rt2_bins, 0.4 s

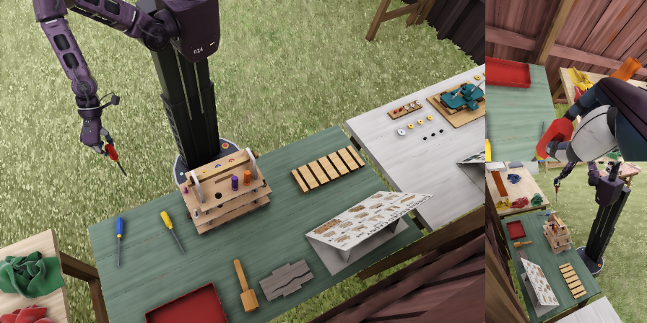R 273 -483 477, 16 13 -98, 64 -77 1, 12, tips 13 20 105, 13 53 106, 6 38 53, -8 36 47, -18 35 43. Base. Camera 930 -474 1300, -38 31 -87, 62 79 1

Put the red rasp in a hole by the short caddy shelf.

0 128 128 128 128 128 128 255 128 128 128 128 128 128 128 128 128 128 128 128 128 128 128 168 217 122
